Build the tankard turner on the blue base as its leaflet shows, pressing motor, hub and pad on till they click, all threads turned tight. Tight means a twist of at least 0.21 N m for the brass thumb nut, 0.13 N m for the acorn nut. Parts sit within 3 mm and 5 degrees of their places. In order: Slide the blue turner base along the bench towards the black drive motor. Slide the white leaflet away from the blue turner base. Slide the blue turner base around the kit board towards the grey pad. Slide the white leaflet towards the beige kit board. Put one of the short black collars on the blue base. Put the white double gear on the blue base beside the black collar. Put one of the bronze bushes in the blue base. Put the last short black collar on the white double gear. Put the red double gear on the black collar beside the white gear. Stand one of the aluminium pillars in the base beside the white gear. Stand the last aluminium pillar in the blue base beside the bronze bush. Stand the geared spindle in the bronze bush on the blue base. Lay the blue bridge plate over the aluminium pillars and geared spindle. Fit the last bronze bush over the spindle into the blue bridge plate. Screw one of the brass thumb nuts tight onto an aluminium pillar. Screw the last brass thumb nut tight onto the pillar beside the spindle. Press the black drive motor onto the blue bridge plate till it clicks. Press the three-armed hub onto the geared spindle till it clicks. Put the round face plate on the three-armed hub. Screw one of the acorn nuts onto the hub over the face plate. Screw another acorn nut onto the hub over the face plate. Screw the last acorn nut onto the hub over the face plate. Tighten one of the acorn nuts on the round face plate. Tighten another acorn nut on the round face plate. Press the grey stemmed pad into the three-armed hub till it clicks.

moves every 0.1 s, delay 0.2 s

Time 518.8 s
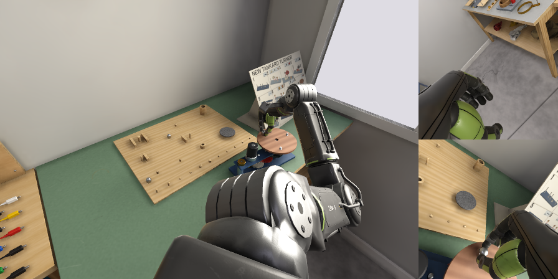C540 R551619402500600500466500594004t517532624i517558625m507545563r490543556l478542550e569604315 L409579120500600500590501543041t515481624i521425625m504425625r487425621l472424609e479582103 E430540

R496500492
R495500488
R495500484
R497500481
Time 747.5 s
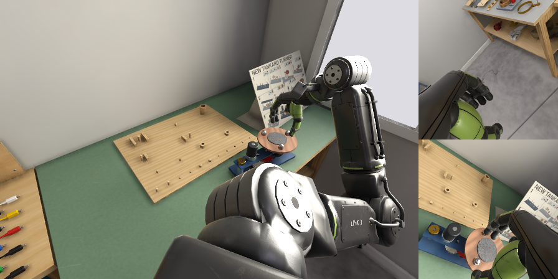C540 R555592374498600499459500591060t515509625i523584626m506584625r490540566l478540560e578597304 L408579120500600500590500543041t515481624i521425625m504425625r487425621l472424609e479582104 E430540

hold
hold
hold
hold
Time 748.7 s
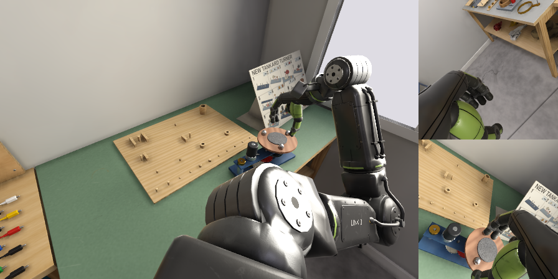C540 R555592374498600499459500591060t515509625i523584626m506584625r490540566l478540560e578597304 L408579120500600500590500543041t515481624i521425625m504425625r487425621l472424609e479582103 E430540

done
